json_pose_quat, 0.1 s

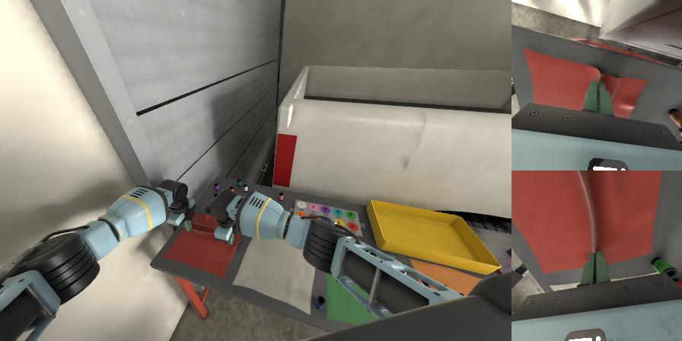R 503 13 26, 0 0 -100, 90 -44 0, 2. L 593 182 26, 0 0 -100, 89 -45 0, 2. Base. Head -11 37. Camera 123 -16 639, 79 -15 -60, -19 -98 0
{"right": {"position": [0.503, 0.013, 0.026], "rotation": [0.000, -0.850, -0.527, 0.000], "gripper": 0.002}, "left": {"position": [0.593, 0.182, 0.026], "rotation": [0.001, -0.851, -0.525, -0.001], "gripper": 0.002}, "base": [0.000, 0.000, 0.000], "head": [-0.187, 0.642]}

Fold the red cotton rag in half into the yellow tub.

{"right": {"position": [0.502, 0.012, 0.047], "rotation": [0.000, -0.850, -0.527, 0.001], "gripper": 0.001}, "left": {"position": [0.593, 0.182, 0.047], "rotation": [0.001, -0.851, -0.525, 0.000], "gripper": 0.000}}
